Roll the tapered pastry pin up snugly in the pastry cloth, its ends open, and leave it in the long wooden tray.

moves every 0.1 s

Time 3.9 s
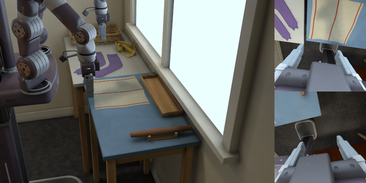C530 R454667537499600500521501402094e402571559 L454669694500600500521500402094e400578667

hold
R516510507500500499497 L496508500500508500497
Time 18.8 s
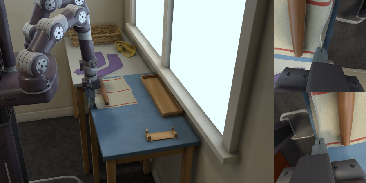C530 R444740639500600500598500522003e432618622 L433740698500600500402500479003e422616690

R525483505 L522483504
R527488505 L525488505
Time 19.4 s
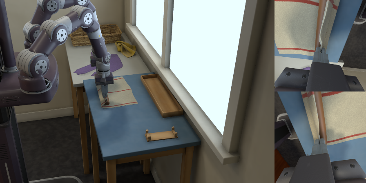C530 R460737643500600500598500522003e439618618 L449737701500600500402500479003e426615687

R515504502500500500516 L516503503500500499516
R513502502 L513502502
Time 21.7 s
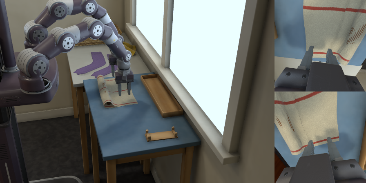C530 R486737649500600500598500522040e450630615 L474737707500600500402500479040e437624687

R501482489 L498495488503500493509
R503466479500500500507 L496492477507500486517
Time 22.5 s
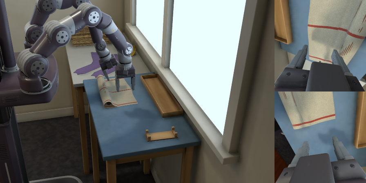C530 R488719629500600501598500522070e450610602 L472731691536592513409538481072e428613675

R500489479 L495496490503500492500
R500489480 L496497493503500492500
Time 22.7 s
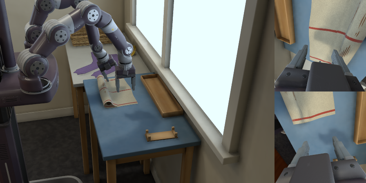C530 R488716625500600501598500522070e449607599 L471730689542590515412544482072e427613673

R500489480499500500500 L498497491502500491500
R500491483 L497496489502501490500
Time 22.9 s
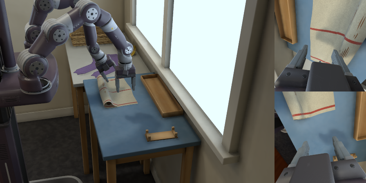C530 R488714620500600501598500522070e449605596 L471730687548586516415550482072e426613672

R500495491 L495496488503501487500
L494496488503501483500
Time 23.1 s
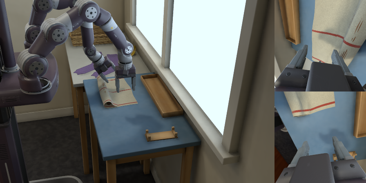C530 R488713618500600500598500522070e449604595 L470729684556581518420558484072e426615671

L494495489503501482500
Re501500501 L494495490503501481500e445527481
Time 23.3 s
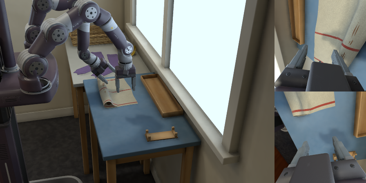C530 R488713618500600500598500522070e449604595 L468728682566572519429569486072e425618670

L493496491502501481500e452527484
Re501499501 L490495489502501479500e480528494
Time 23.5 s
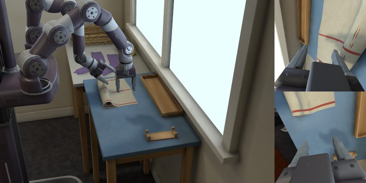C530 R488713618500600500598500522070e449604595 L468728681576562520439578488072e414624666

Re501498501 L490496489502501481500e507527501
Re501500501 L492498491503502483500e514530502
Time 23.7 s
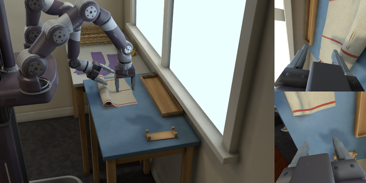C530 R488713618500600500598500522070e449603595 L466726679583553520449585489072e415629666

Re501501501 L493498491504501482500e514534501
Re500500501 L491497491504500482500e512537498
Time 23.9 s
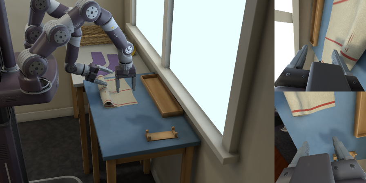C530 R489713618500600500598500522070e450603595 L465726676590538520463593492072e418636666

Re501500500 L490497491504500482500e510539497
Re501500500 L490501493503500485500e508538497
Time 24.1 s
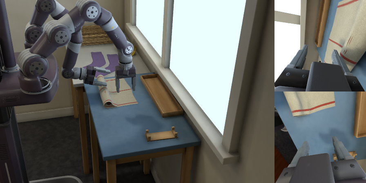C530 R489713618500600500598500522070e450603595 L463725675594528521473596494072e420644665

Re501500499 L492510495502500492500e508531499
Re501501501 L499514498e509522501
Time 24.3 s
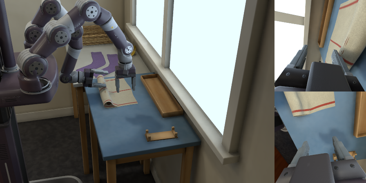C530 R488713618500600500598500522070e450603595 L461727674596517521483598496072e422651665

L510509502e512511503
Re501501500 L522504505500500499500e513503504
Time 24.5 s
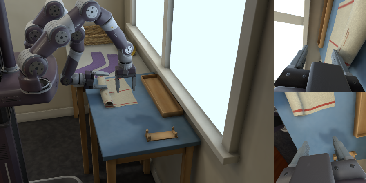C530 R488713618500600500598500522070e450603595 L464729674596516521484599497069e424654665

L533503507500500499500e512502503
L542505509500500499500
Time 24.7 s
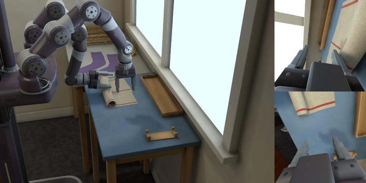C530 R488713618500600500598500522070e450603595 L471728676597514521486599497069e427654666

L544505510500500499500
L543507510500500499500
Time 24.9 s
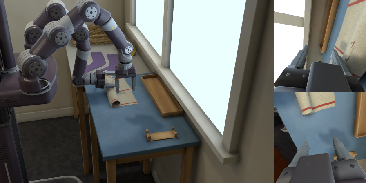C530 R488713618500600500598500522070e449603595 L481728678597512521488599498068e429654667

L543507509500500499500
L542505509500500498500
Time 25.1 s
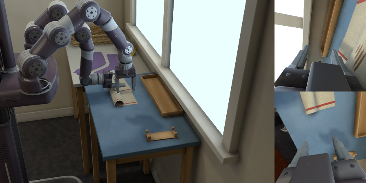C530 R488713618500600500598500522070e449603595 L491729680597511521489599498068e431655667

L543505509500500498500
L539505509500500498500
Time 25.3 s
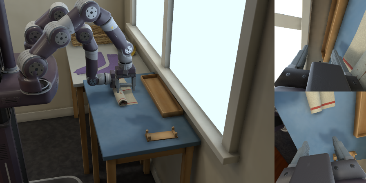C530 R488713618500600500598500522070e449603595 L501729682597509521491600499069e434657668

L531503507500500498500
L520500504500499498500
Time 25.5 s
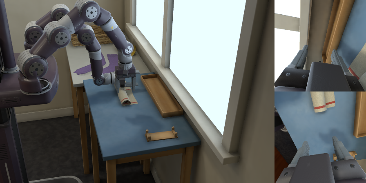C530 R488713618500600500598500522070e449603595 L508729684597509521491600499070e435658668

L508493501
L495487498
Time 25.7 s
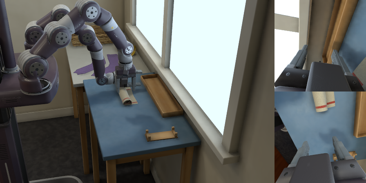C530 R489713618500600500598500522070e449603595 L511728685597508521492600499072e436658668

L479487495500500499500
L466492492500500500500
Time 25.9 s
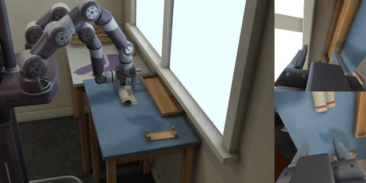C530 R489713618500600500598500522070e449603595 L509726684597508522492600499072e435654668

L461495491500500501500
L460497491499500501500
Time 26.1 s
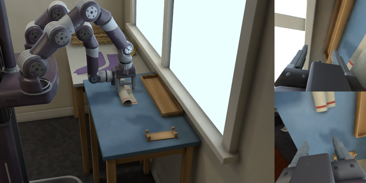C530 R488713618500600500598500522070e449603595 L498725682597509521491600498072e433652667

L459497491499500501500
L465498492500500501500
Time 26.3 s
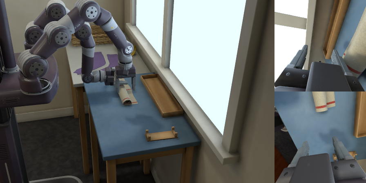C530 R488713618500600500598500522070e449603595 L492724680597510521490600497072e430650667

L481499495
hold
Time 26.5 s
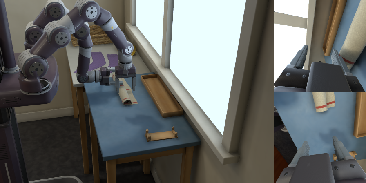C530 R488713618500600500598500522070e449603595 L485724679597511521490599498072e429650667

hold
hold
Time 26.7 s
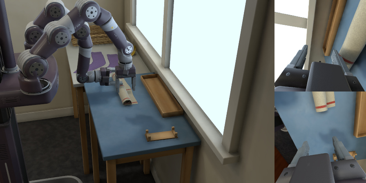C530 R488713618500600500598500522070e449603595 L485724679597510521490599498072e429650667

hold
hold
L498499499
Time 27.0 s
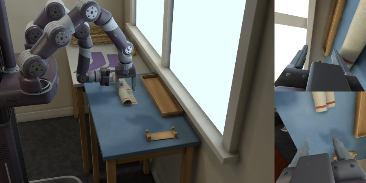C530 R488713618500600500598500522070e449603595 L485724679597510521490599498072e429650667

R499499500
hold
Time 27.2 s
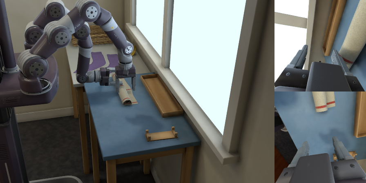C530 R488713618500600500598500522070e449603595 L484724679597510521490599498072e429650667

hold
L499502499501500496500
